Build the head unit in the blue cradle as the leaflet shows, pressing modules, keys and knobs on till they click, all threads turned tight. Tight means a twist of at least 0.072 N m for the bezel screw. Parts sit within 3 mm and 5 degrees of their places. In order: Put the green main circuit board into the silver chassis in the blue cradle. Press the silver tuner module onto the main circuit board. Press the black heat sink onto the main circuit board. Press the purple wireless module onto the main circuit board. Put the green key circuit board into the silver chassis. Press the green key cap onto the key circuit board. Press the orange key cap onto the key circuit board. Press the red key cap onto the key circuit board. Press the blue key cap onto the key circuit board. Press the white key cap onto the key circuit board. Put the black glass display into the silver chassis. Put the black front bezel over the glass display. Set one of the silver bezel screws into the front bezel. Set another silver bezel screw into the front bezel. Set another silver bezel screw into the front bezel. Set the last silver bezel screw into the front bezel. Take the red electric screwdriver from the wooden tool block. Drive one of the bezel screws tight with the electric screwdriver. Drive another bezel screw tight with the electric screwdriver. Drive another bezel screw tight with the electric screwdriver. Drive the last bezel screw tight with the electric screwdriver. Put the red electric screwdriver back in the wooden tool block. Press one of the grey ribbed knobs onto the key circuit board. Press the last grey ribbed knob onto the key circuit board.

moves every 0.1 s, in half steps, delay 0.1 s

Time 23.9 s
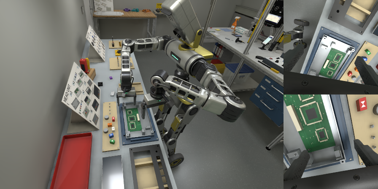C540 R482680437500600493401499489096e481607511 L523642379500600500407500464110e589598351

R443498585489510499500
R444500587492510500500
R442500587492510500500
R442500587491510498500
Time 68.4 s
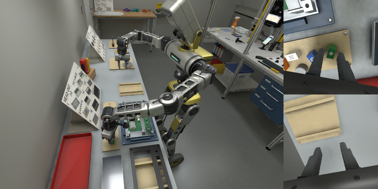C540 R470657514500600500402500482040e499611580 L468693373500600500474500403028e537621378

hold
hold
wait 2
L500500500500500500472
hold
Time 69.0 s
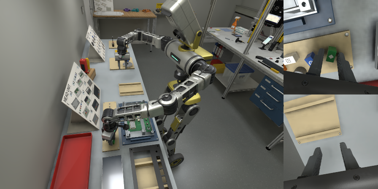C540 R470657514500600500402500482040e499611580 L468695373500600500474500403028e537622379

hold
hold
L502488501
L505466503e508474483
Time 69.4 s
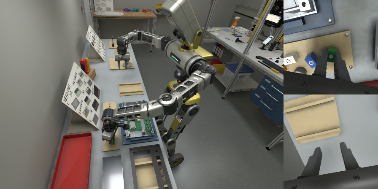C540 R470657514500600500402500482040e499611580 L468695373500600500474500403015e537622379

R500500500 L519450512
L544446526
L553454530500510500500
L543470524500524500500
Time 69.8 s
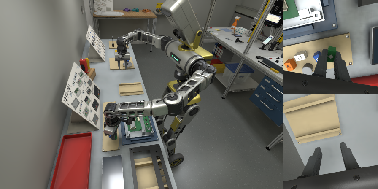C540 R470657514500600500402500482040e499611580 L474684376499600499473499404015e546614368

L535484522501534498500
L534488520501536498500
L537486522500536500500
L541486524500538500500
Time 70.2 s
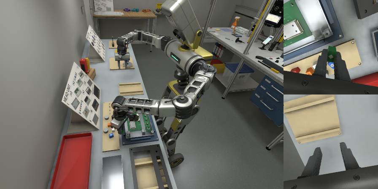C540 R470657514500600500402500482040e499611580 L481681381500600500453500412015e550613365

L545488530501538498500e527484483
Re500502500 L549488531501536498500
L554488532500536500500
L554490532500536500500
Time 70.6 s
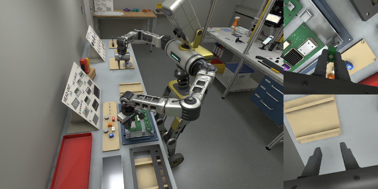C540 R470657514500600500402500482040e499610580 L491678387500600500430500429015e557610360

L549488531500538500500e524486488
L547492529500538498500
L542496526501536498500
L537498522502536500500
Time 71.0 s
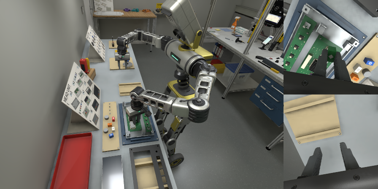C540 R470657514500600500402500482040e499611580 L502675394499600499412499452015e563608357

L534498520500536500500
L534500520500534500500
L539508525500524500500
L549522531500510500500
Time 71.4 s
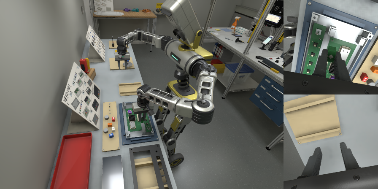C540 R470657514500600500402500482040e499611580 L511675399499600500402499479015e568609355

L544534526
L524540514501500498500
L507532504
L500514500500500500500
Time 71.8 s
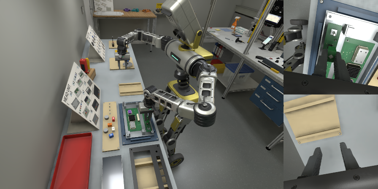C540 R470657514500600500402500482040e499611580 L519682404500600500402500482015e570612355

hold
hold
hold
hold
L500510500
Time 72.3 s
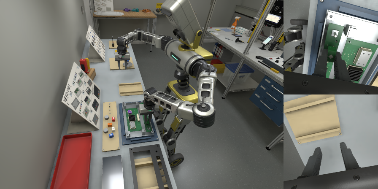C540 R470657514500600500402500482040e499611580 L519684404500600500402500482015e569612355

L500520502
L500522502e496504501
L500518500e496500501
L500510500
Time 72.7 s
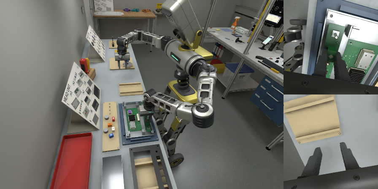C540 R470657514500600500402500482040e499611580 L519687404500600500402500482015e569614355

hold
hold
L500512500
L500518500
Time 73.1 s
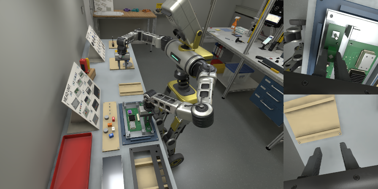C540 R470657514500600500402500482040e499611580 L519688404500600500402500482015e569613355

L500518500
L500516500
L500510500
L500504500
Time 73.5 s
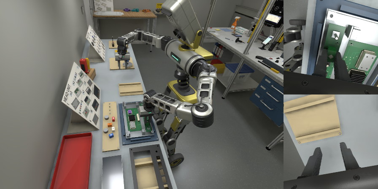C540 R471657514500600500402500482040e499611580 L519688404500600500402500482015e568614355

hold
hold
L500504500500500500513
hold
hold
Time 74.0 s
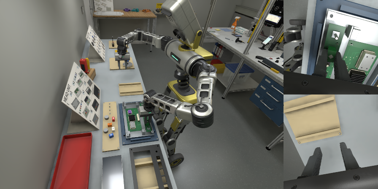C540 R470657514500600500402500482040e499611580 L519688404500600500402500482020e568614355

hold
L500496500
L498478500
L492458500
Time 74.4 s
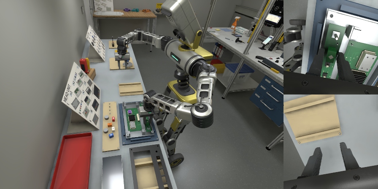C540 R470657514500600500402500482040e499611580 L519688404500600500402500482028e568614355

L469450500
L446454499500504500500
L448470499500516500500
L463486499500528500500
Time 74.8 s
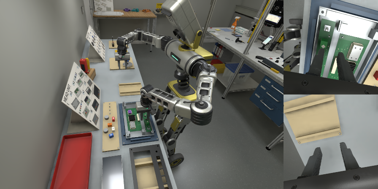C540 R470657514500600500402500482040e499611580 L511677404500600500401500485028e563610357

L471492499500534500500
L473494499500536500500
L471496499500536500500
L469498500500536500500e476490512
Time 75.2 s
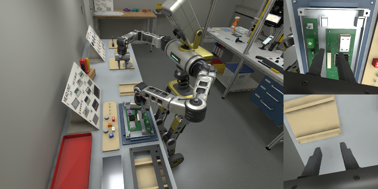C540 R470657514500600500402500482040e499611580 L505676404500600500400500507028e560609359

L465498499500536502500
L463498499500536502500
L463498499500536500500
L460498498500536500500
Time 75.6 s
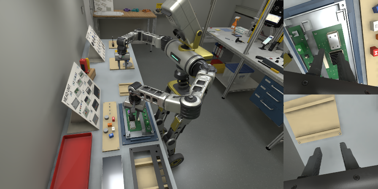C540 R470657514500600500402500482040e499611580 L497675403500600500406500534028e555608361

L456498499500534500500
L454500499500534500500
L454502499500536502500
L458502498500536502500
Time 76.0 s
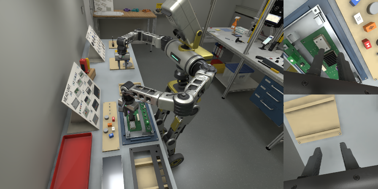C540 R470657514500600500402500482040e499611580 L488675403501600500419500558028e548609366

L463500499498536500500
L465502501498536500500
L467504500500536500500
L468504498500536500500
